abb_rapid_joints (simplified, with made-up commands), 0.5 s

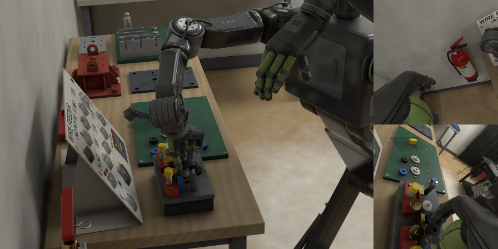R joints 96 6 -111 62 -63 110 17, 469 -84 968, -1 2 -100, -80 -59 -1, 18, tips 16 31 124, 24 63 125, 6 64 125, -10 42 57, -22 41 51. L joints 128 54 -80 113 95 -100 60, 403 212 1278, 0 0 -100, -100 0 0, 96, tips 15 12 123, 21 -106 124, 4 -106 125, -13 -107 122, -28 -104 102. Torso joints 447. Base. Camera 1109 1028 1766, -45 -76 -47, -85 53 -4
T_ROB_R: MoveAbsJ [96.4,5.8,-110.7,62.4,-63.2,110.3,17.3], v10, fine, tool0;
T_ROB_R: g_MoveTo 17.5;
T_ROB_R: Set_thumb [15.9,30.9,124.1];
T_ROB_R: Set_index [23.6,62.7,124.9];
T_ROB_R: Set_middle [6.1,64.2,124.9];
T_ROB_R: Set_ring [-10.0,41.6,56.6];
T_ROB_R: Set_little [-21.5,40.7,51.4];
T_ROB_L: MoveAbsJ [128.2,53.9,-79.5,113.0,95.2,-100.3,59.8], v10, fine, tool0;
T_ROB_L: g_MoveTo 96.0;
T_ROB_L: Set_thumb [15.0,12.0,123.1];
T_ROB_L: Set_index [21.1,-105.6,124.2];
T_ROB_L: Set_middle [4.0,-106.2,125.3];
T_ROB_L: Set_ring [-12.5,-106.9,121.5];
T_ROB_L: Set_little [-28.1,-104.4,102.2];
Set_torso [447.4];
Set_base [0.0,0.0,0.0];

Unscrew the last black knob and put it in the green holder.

T_ROB_R: MoveAbsJ [104.6,8.0,-115.9,91.5,-90.6,100.4,-24.5], v300, fine, tool0;
T_ROB_R: g_MoveTo 2.5;
T_ROB_R: Set_thumb [14.0,42.4,120.6];
T_ROB_R: Set_index [22.7,58.0,123.5];
T_ROB_R: Set_middle [6.5,58.8,122.6];
T_ROB_R: Set_ring [-10.0,43.0,55.7];
T_ROB_R: Set_little [-21.3,41.3,50.9];
T_ROB_L: MoveAbsJ [128.2,53.7,-79.5,112.9,95.2,-100.3,59.8], v10, fine, tool0;
